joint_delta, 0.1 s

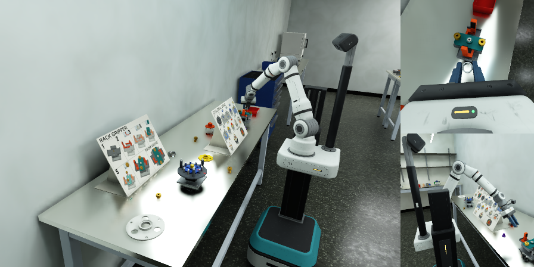R joints 120 25 108 -65 25 -90, -323 -494 154, -60 -28 -75, -43 90 1, 24. Torso joints 484. Base. Camera 1783 133 763, -84 -41 -36, -45 89 4

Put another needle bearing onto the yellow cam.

R499458471621538364476 B500500500
